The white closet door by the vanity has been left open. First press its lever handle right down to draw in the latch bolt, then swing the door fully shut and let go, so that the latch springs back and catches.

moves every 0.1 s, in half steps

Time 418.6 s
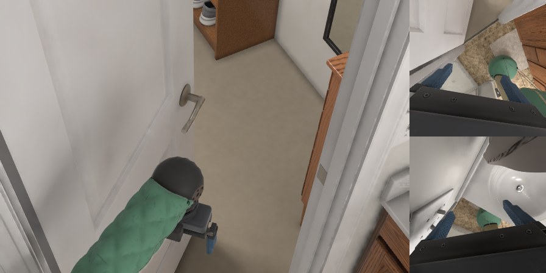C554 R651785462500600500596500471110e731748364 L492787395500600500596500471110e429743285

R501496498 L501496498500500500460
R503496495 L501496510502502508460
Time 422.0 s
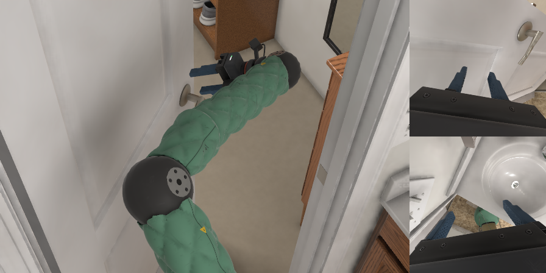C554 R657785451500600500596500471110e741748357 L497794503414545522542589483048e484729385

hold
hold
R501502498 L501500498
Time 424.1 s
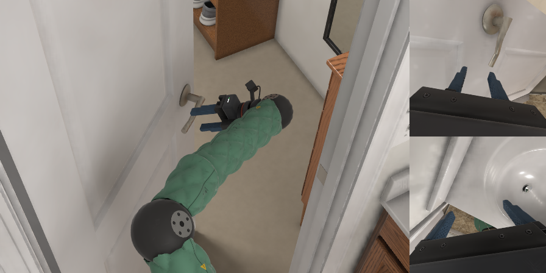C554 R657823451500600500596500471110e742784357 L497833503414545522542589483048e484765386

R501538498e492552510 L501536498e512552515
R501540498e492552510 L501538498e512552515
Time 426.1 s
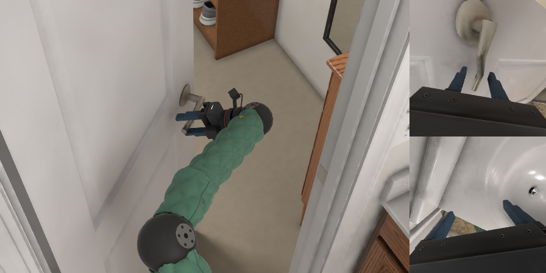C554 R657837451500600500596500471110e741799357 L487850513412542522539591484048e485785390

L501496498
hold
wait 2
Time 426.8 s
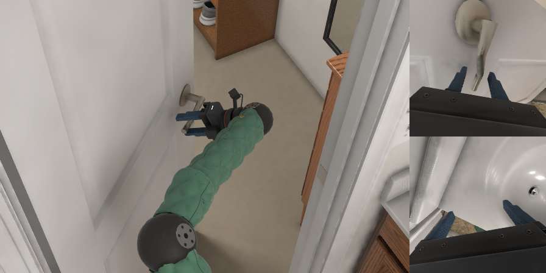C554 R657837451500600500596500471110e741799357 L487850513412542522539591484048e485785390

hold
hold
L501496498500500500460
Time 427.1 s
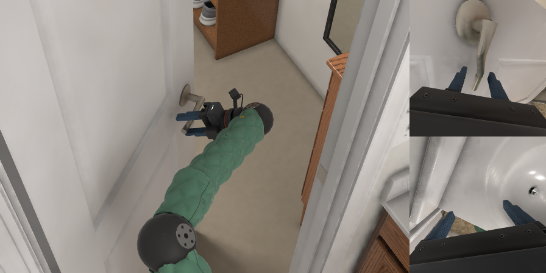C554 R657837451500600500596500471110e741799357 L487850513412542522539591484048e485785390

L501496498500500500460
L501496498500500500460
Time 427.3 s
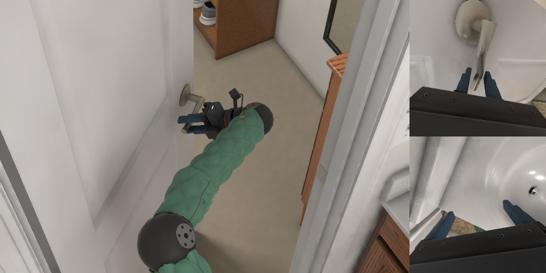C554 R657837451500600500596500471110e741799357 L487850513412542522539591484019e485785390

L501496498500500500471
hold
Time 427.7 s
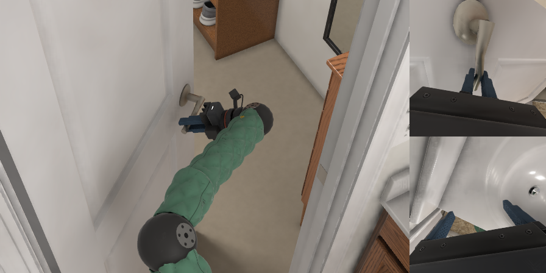C554 R657837451500600500596500471110e741799357 L487851513412542522539590482016e485785390

L500506500519498493500
L501514504529498491500
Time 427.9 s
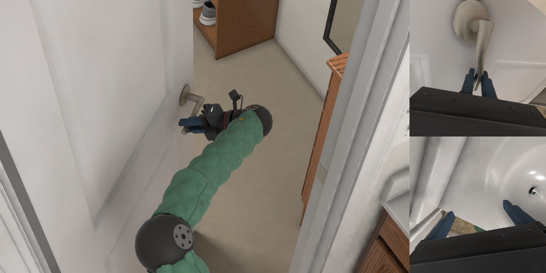C554 R657837451500600500596500471110e741799357 L487852513413543525541590489016e484786390

L503520505536498487500
L506522509539498484500
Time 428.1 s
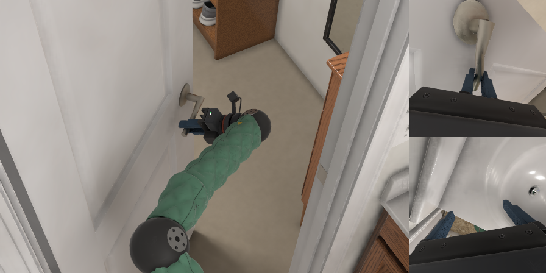C554 R657837451500600500596500471110e741799357 L487855514415543531545589500016e481788389

L507522511541498483500
L507520511541498483500
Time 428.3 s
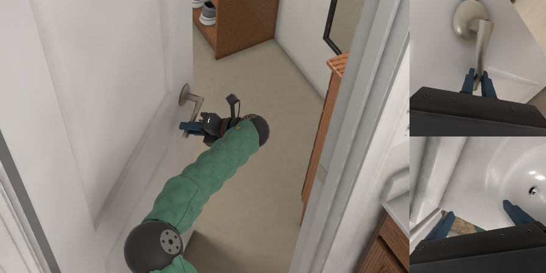C554 R657837451500600500596500471110e741799357 L488858516418543537550586513016e478790388

L507518513539498484500
L507516513537498484500
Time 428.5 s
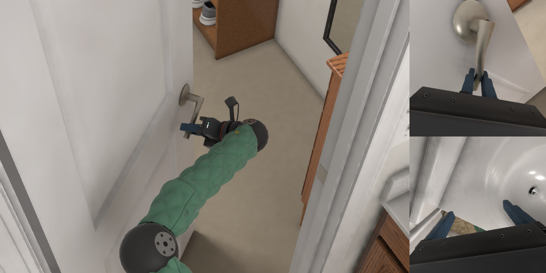C554 R658837451500600500596500471110e741799357 L488861517420542542554581523016e476792388

L507512513533498485500
L507510513530498486500
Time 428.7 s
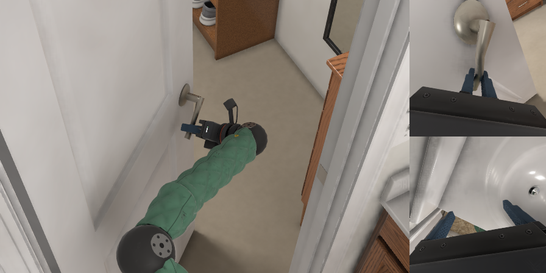C554 R657837451500600500596500471110e741799357 L489862519422541547558575532016e474794388

L506506509524500490500
L506502507518500491500
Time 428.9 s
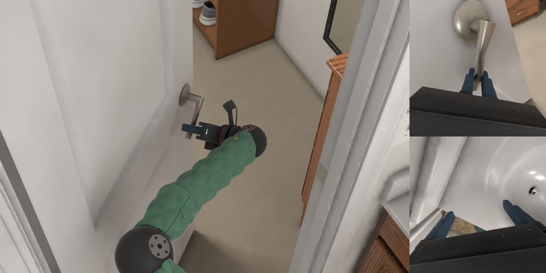C554 R657837451500600500596500471110e741799357 L489863520423540549560571537016e473796388

L505500505515500492500
L511500501513500493500
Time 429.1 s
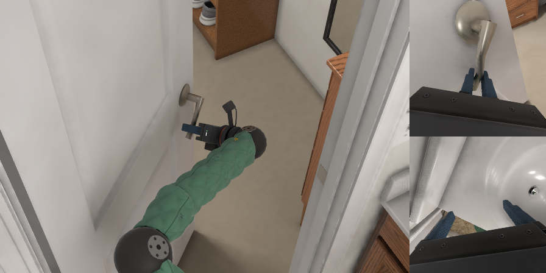C554 R657836451500600500596500471110e741799357 L490863520423539550561569539017e473796388

L519500495509502496500
L535502485507508496500
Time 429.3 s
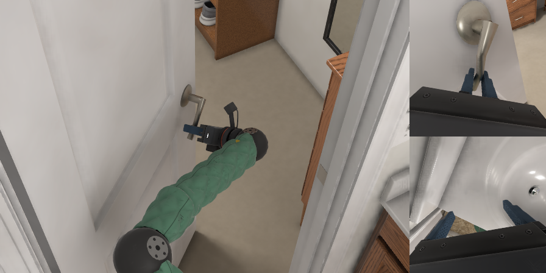C554 R657837451500600500596500471110e741799357 L491863519424538552561568539017e473796388

L553502474505512497500
L571502461503516495500
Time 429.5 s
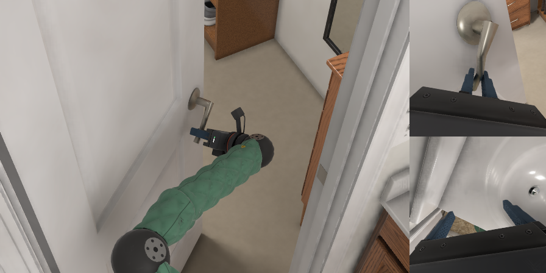C554 R658837451500600500596500471110e741799357 L497863516426538556563568537017e472795387

L583502452503518495500
L589502444503520495500
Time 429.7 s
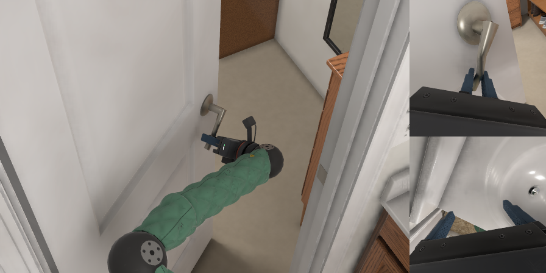C554 R658837451500600500596500471110e741799357 L506863510431538561566568532017e470794385

L589502438503520497500
L585502437501520498500
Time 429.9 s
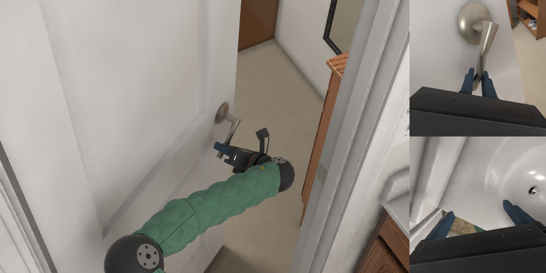C554 R658837451500600500596500471110e741799357 L515863503436538567568567528018e469793383

L584502433501520496500
L583502429501520496500
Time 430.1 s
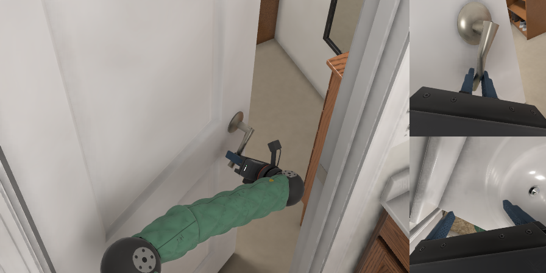C554 R657837451500600500596500471110e741799357 L523863495441538571571567522018e468791380

L580502426501520498500
L577502423501520498500
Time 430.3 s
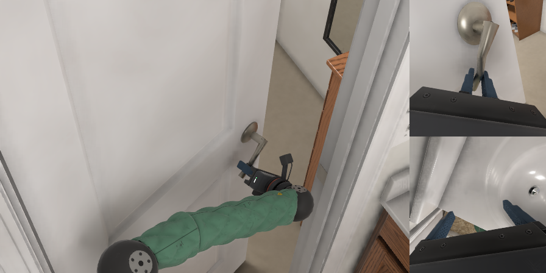C554 R657837451500600500596500471110e741799357 L530863487447538576572567517018e467790378

L575502421501520496500
L569502421499520496500
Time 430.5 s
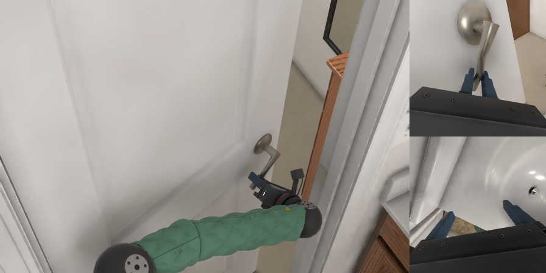C554 R657837451500600500596500471110e741799357 L536863480451538579573567512018e465789376

L566502417499520496500
L563502414501520498500
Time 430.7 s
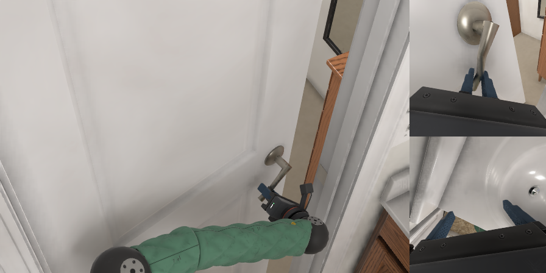C554 R657837451500600500596500471110e741799357 L544863469459539583574567505018e464788374

L560502412501520498500
L553502418499518496500
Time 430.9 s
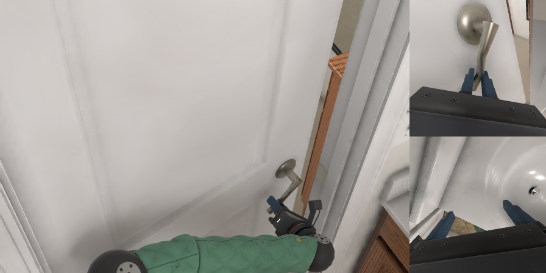C554 R657837451500600500596500471110e741799357 L548863462464538585574568501017e462788372

L545502427499516496500
L535502444501512496500
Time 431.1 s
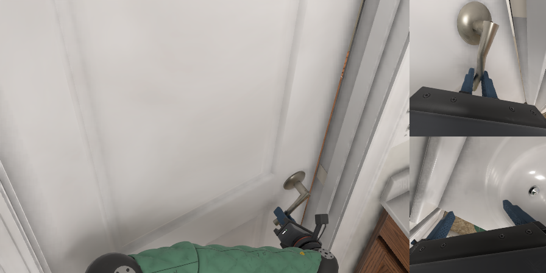C554 R657837451500600500596500471110e741799357 L553863452470539587574567496017e461788370

L528502456501508496500
L520502472499506496500
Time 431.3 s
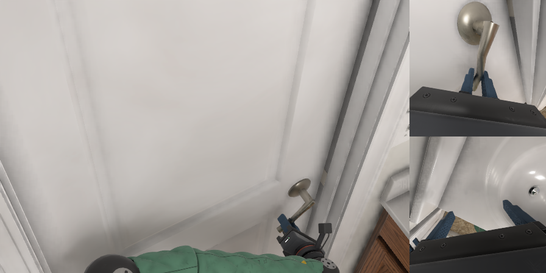C554 R657837451500600500596500471110e741799357 L554863448473538588574567494018e460787369

L514502482
L512502489501502498500
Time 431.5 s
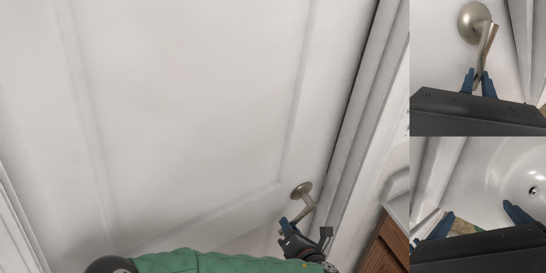C554 R657837451500600500596500471110e741799357 L555863447474539588574567493018e460787369

L512502489501502498500
L512502491499502496500
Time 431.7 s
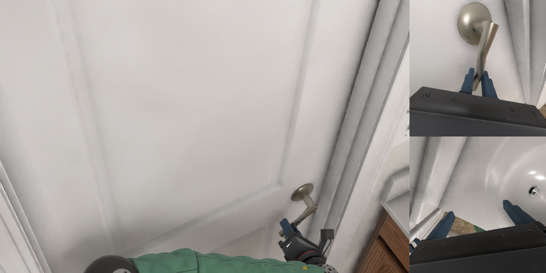C554 R657837451500600500596500471110e741799357 L556863446474538589573568492017e460787369

L510502491499502496500
L506498492496502501500
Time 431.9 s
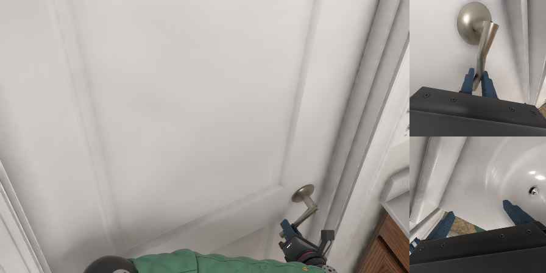C554 R657837451500600500596500471110e741799357 L556863445474538589573568492017e460787369

L499494490490502511500
L495486487487500522500
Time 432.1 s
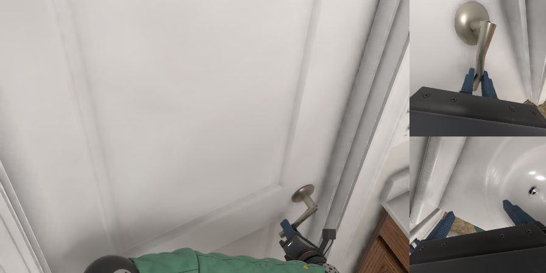C554 R658837451500600500596500471110e741799357 L555863445473541587568572488017e460786368

L487478483485498529500e524464496
L485474483483498531500
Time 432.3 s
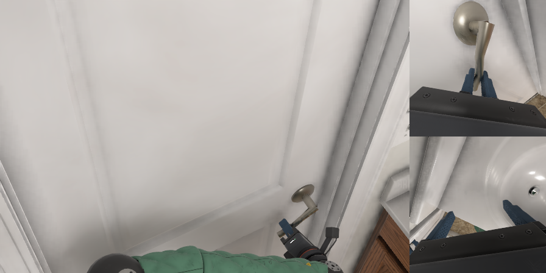C554 R658837451500600500596500471110e741799357 L554861444468542585559579483016e463782366

R501496496 L485470483481498532500
L487470483481498532500
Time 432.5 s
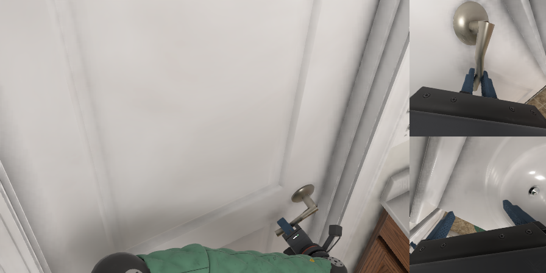C554 R658837451500600500596500471110e741799357 L552858443462543582548585477016e466776364

L490470484483498531500
L492470485485498529500
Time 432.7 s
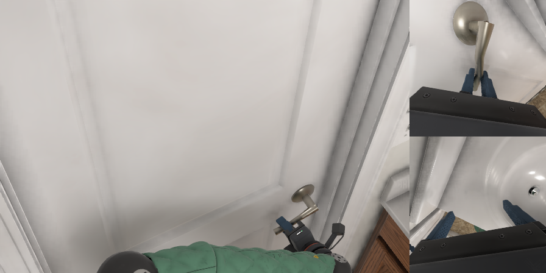C554 R658837451500600500596500471110e741799357 L551856442457544579537588472016e469771363

L493470487486498526500e532474504
L495476489490498519500e518494512
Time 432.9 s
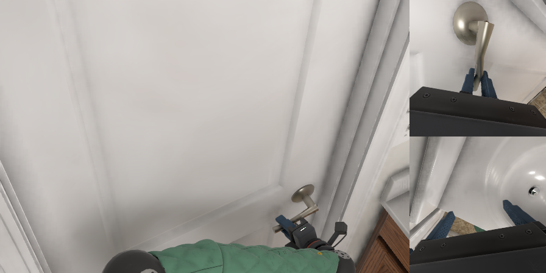C554 R658837451500600500596500471110e741799357 L550853442453543577528590467016e472767361

R500496498 Le508504515
hold
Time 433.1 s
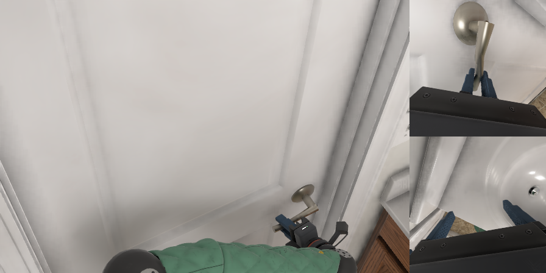C554 R658837451500600500596500471110e741799357 L550853442452543576526590466016e472767362

L500494492501496498500
hold
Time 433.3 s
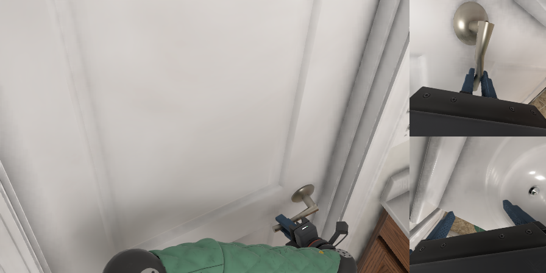C554 R658837451500600500596500471110e741799357 L550853442451543576526590466016e473767362

hold
R501498496 L498488492498498507540e513498511
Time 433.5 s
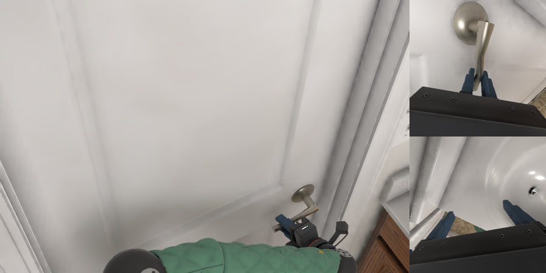C554 R658837451500600500596500471110e741799357 L550853442451543576525590465016e473767362

L498480490493498514500e512502515
L502478485494496510500e505512519
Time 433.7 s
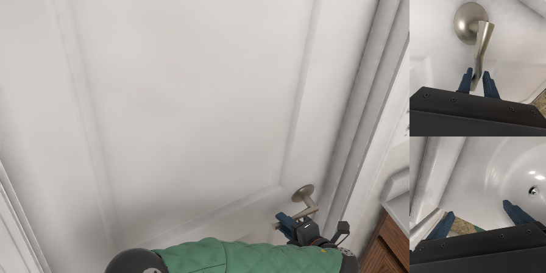C554 R658837451500600500596500471110e741799357 L549851441448542575519591463035e473766362

L513482476499496502500e501516520
L525480469e515500517
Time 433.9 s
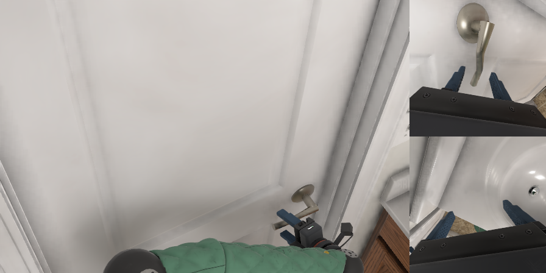C554 R657837450500600500596500471110e741799357 L551849438448542574520591463056e473768363

R502498500 L537472460
L550462452
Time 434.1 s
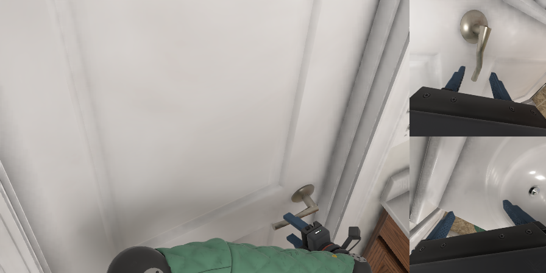C554 R657837451500600500596500471110e741799357 L555846434447542574520591463056e475766363

L554458451
L544460462
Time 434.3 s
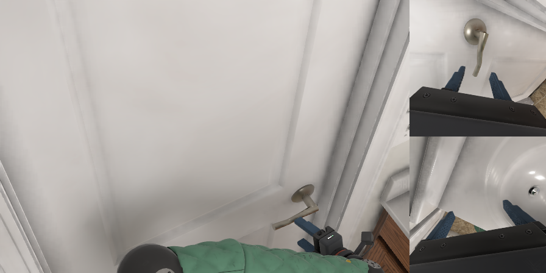C554 R658837451500600500596500471110e741799357 L561842429448542574520591463056e480761362

L532468471
L516480483
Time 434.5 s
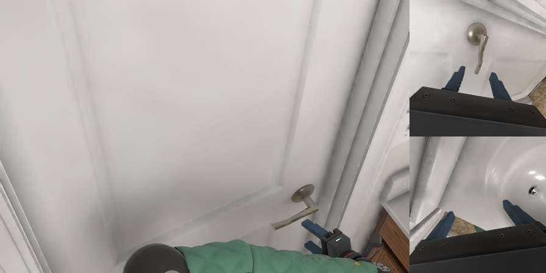C554 R657837451500600500596500471110e741799357 L563839427447542574520591463056e483758360

hold
hold
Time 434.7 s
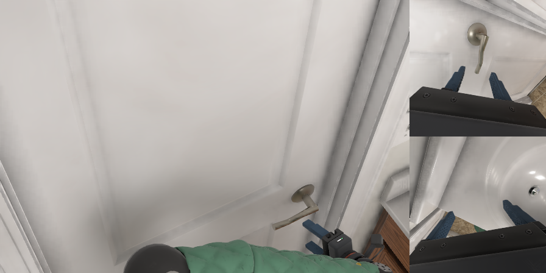C554 R657837451500600500596500471110e741799357 L563839427447542574520591463056e483758360

hold
hold
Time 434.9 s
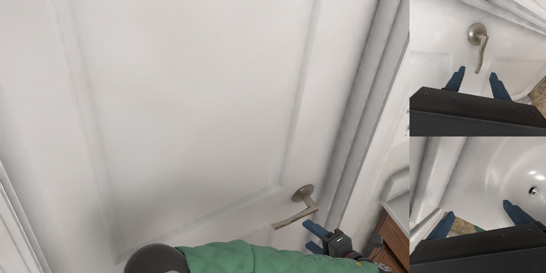C554 R657837451500600500596500471110e741799357 L563839427447542574520591463056e483758360

hold
hold
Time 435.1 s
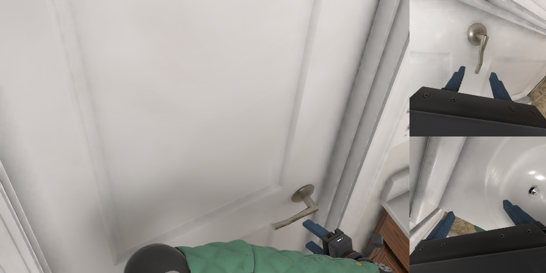C554 R658837451500600500596500471110e741799357 L563839427447542574520591463056e483758360

hold
hold
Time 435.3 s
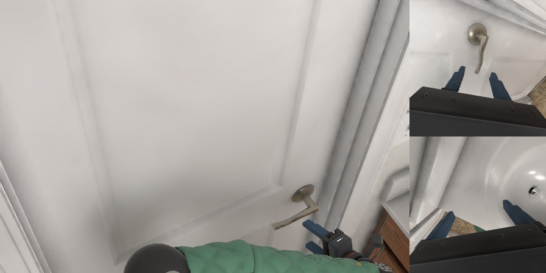C554 R658837451500600500596500471110e741799357 L563839427447542574520591463056e483758360

hold
hold
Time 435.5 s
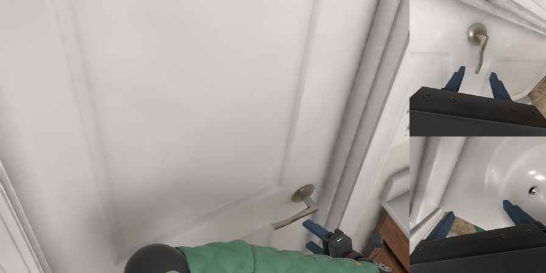C554 R657837451500600500596500471110e741799357 L563839427447542574520591463056e483758360

done
